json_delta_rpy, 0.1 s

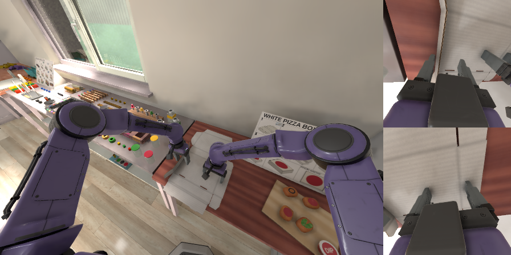R 471 -66 15, 1 0 -100, -38 -93 0, 86. L 525 107 53, -6 -17 -98, -37 -91 18, 58. Base. Camera 128 10 667, 73 9 -67, 12 -99 0

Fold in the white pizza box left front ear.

{"right": {"grip": 0.90}, "left": {"position": {"x": -19.9, "y": 10.9, "z": -4.9}, "rotation": {"roll": 0.5, "pitch": -0.2, "yaw": 0.1}, "grip": 0.78}}
